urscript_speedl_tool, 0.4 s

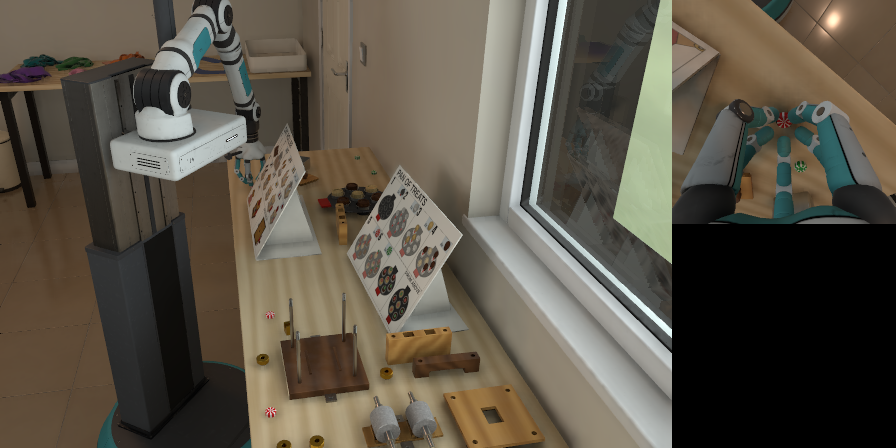R -301 894 2088, 0 100 0, 15 0 99, 29, tips 0 -23 146, 21 -7 145, 13 18 145, -13 18 145, -20 -6 145. Base. Camera 1773, 0 46 89, 100 0 0

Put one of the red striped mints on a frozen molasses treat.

speedl(in_tool([-0.001, -0.001, 0.035, 0.00, 0.00, 0.00]), a=5)
rq_move(205)
set_thumb([0.000, -0.011, 0.004])
set_index([0.015, -0.005, 0.008])
set_middle([0.007, 0.011, 0.008])
set_ring([-0.009, 0.011, 0.008])
set_little([-0.015, -0.005, 0.008])
set_base([0.000, 0.000, 0.000])
